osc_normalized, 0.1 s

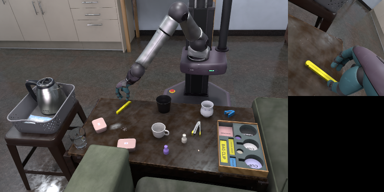R 387 -417 83, 0 0 -100, -30 -95 0, 29, tips 15 25 124, 24 69 126, 6 69 125, -10 41 66, -21 39 60. Base. Camera 1445 7 908, -78 -22 -59, -21 97 -9

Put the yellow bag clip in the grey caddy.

[-0.004, -0.029, -0.041, 0.000, 0.002, -0.042, 0.39, 0.000, 0.000, 0.000, 0.000, 0.000, 0.000, 0.000, 0.000, 0.000, 0.000, 0.000, 0.000, 0.000, 0.000, 0.000, 0.000, 0.000, 0.000]
